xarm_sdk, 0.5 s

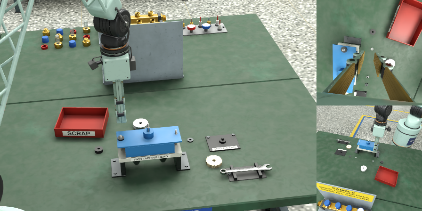R 222 -616 164, 1 -1 -100, 79 -61 1, 34. Base. Camera -879 233 1137, 60 -56 -57, -69 -72 -3
arm.set_servo_cartesian([221.7, -615.9, 163.9, 179.3, 0.2, 52.6])
arm.set_gripper_position(164)
base.move(0.0, 0.0, 0.0)

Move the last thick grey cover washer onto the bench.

arm.set_servo_cartesian([162.1, -561.9, 189.3, 179.9, -0.2, 52.6])
base.move(-0.1, -0.1, 0.0)
